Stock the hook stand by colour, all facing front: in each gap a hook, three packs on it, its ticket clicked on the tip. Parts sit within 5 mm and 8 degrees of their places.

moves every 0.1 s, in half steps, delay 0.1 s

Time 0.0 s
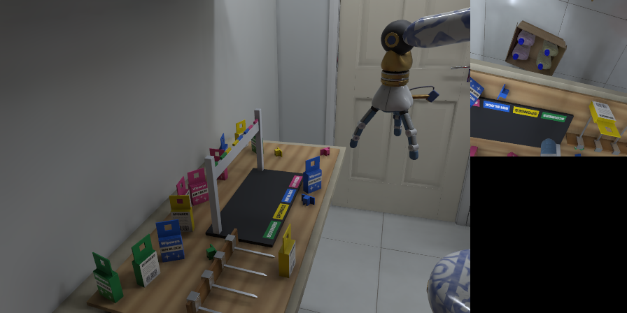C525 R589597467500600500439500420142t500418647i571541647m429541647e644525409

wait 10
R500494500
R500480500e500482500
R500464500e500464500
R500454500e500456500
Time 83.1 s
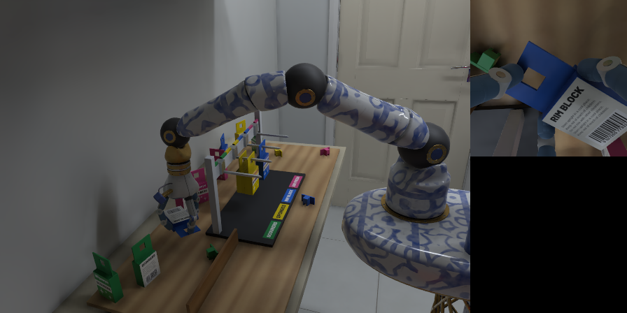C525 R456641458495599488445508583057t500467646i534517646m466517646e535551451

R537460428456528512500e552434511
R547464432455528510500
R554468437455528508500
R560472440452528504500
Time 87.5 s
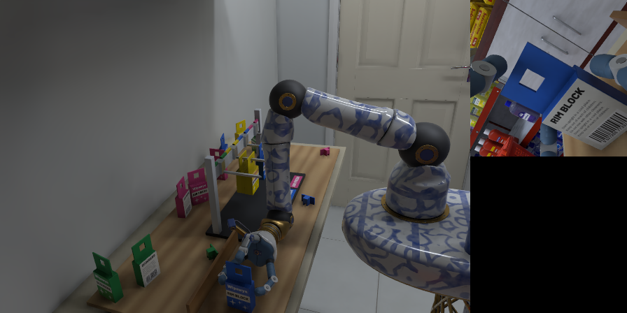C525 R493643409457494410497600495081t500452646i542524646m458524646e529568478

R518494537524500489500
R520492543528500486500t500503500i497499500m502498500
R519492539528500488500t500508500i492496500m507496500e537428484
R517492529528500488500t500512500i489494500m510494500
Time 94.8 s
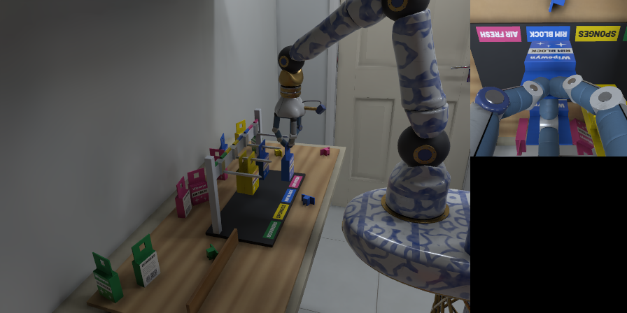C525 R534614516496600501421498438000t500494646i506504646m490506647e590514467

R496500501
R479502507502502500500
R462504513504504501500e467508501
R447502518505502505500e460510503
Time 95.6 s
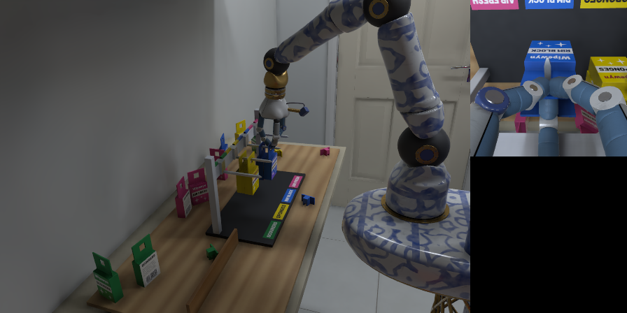C525 R520614521492600505421497439000t500494647i506504646m490506647e580517469

R470500511504500507500
R483500506
hold
Ri490494494m512493493
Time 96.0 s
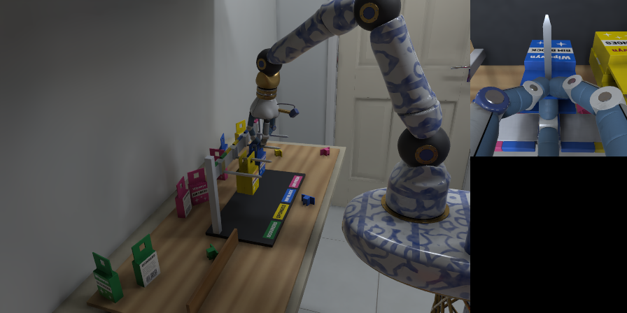C525 R513614524488599508421495439000t500494647i506504646m490506647e576518470

hold
hold
hold
R502498500497500497500
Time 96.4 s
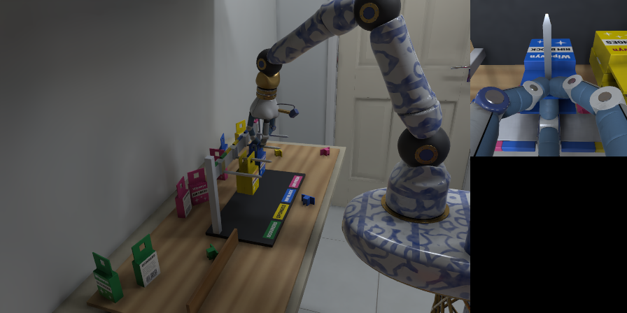C525 R513614524487599508421495439000t500494646i506504646m490506647e576518470

R504498499497500495500
R502498500496500493500
R502498500496500493500t500507496i492495495m509494495
Rt500502499i497498499m503498499
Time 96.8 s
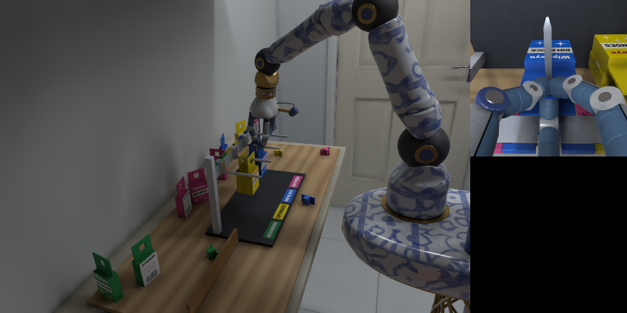C525 R514614524491599506421496439000t500494646i506504646m490506647e575519471

Rt500499500i501500500m499500500
R502500500t500499500i501501500m499501500
Rt500498499i502501499m499501499
Rt500498499i502501499m499501499
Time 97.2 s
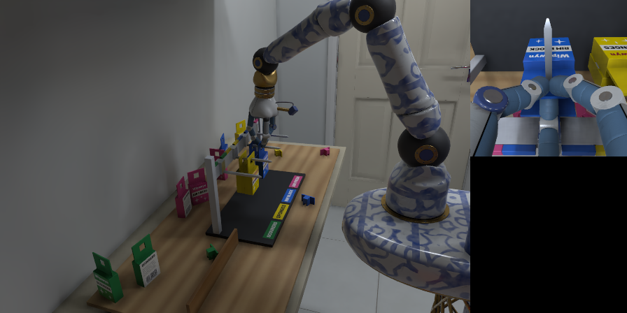C525 R514614524493600505420497439004t500493647i508505646m489507647e574519471

Rt500493500i504503500m496502499
Ri504502501
Rm498501500
Rt500498500m501499500
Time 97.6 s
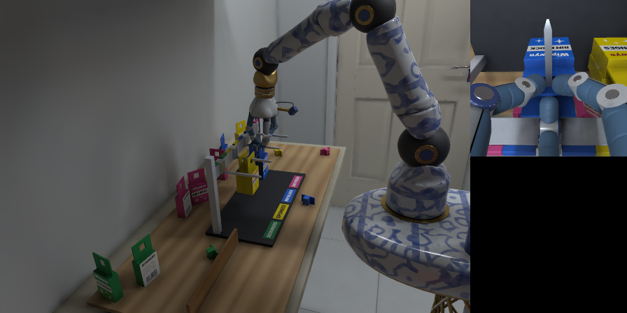C525 R514614524493600505420497440012t500487646i511507646m486509646e574519471

hold
hold
R500482500
R498462500t500497500i503502500m498501500
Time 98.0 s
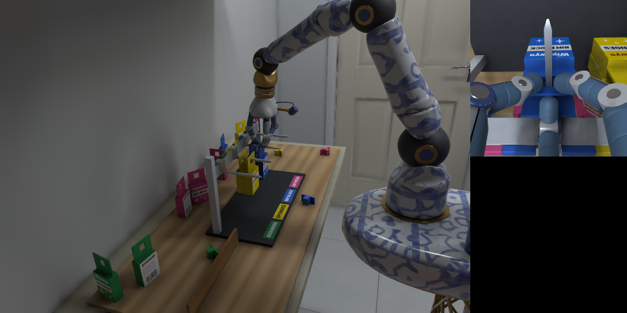C525 R514614524493600505420497440014t500485646i512507647m487508646e574519471

R494446499500502500500t500496500i504502500m497502500
R484440500500506500500
R465452498500512498500
R442468496498518500500
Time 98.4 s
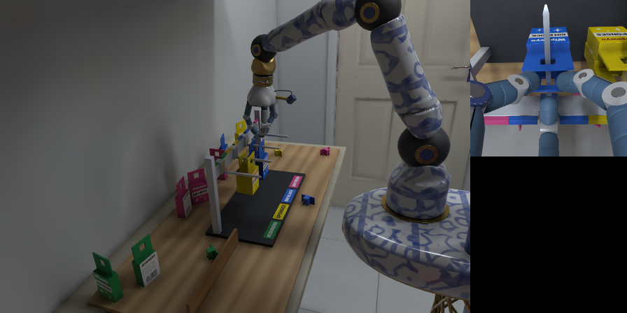C525 R513604524492600505419497441020t500482646i515509647m484509646e576518470

R417484494498528500500
R398494494498534500500
R390512492497536503500
R390530494497538503500
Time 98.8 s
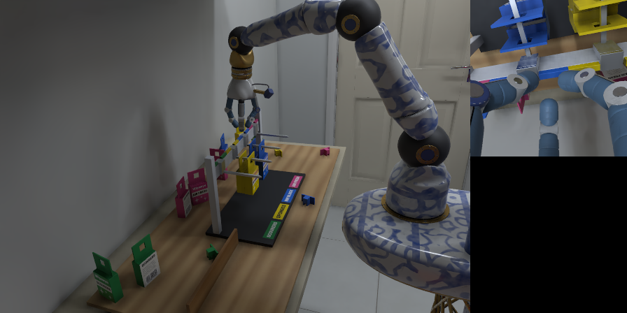C525 R496599523494600505409497458021t500481646i516509647m484510646e564524472

R396546492497538503500
R402558491497538503500
R413558495497534503500
R425552496497528505500
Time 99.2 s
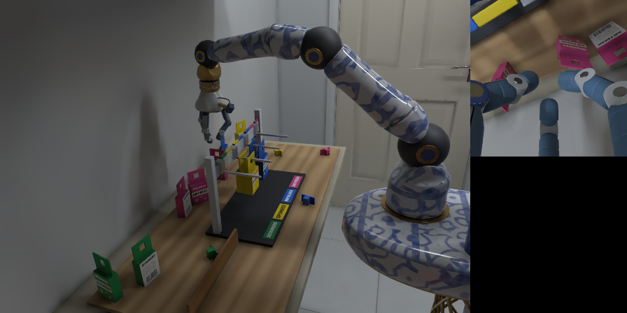C525 R473608521495600504401496485022t500481646i516509647m484510646e545540476

R446540498497522505500
R467528499497514503500
R484514500498508502500
hold
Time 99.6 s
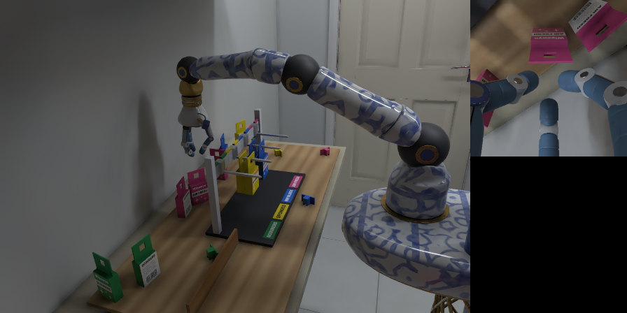C525 R461617520494600503400494502022t500481646i516509647m484510646e536555480

hold
hold
R498518500500498498500
R498538500499496496500
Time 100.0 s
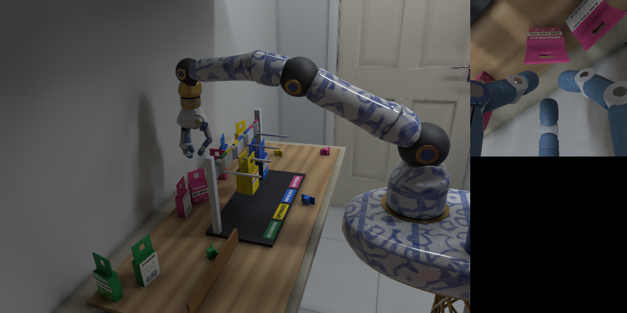C525 R460617520494600503400494504022t500481646i516509647m484510646e536555480

R498554500499496494500
R500562500497496495500t500503500i498499500m502499500
R500554500497496497500t500505500i496498500m503498500
R500540500m503498500
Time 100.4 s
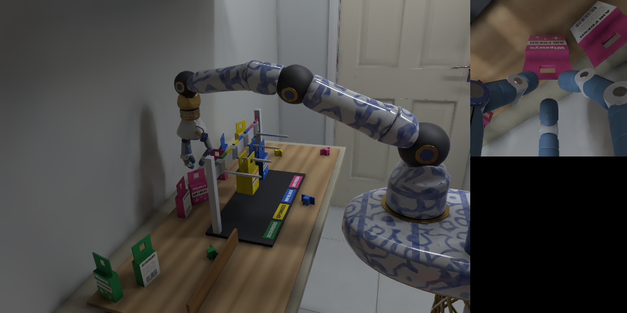C525 R460628520497600501400497501021t500482646i516509647m484510646e533561481

R502520500500500498500t500505500i495497500m504497500
Rt500505500i495497500m504498500
R500500502t500505500i495497500m504498500
Rt500505500i495497500m504498500
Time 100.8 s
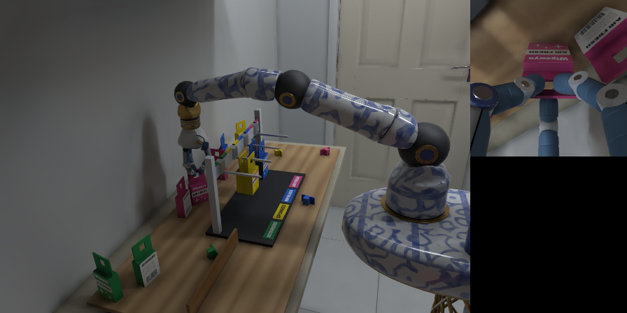C525 R460633520499600500400499500009t500488647i511506647m488507646e532563482

Rt500505500i495497500m504497500
R500496500t500501499i498499499m501499499
R500482500500500502500t500503497i494497496m506496496
R500466500t500507495i490495493m510494493
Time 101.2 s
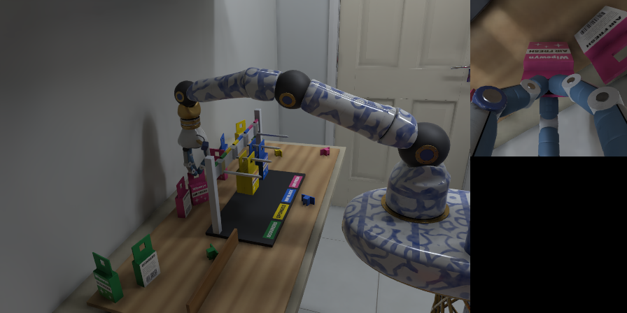C525 R460633520499600500400499500003t500492647i508504648m490506648e532563482

R502448500503500503500t500508496i489495493m512493493
R502438500503500505500m511494494e511468485
R502444498501500506500i491496494
R500460498501500504500
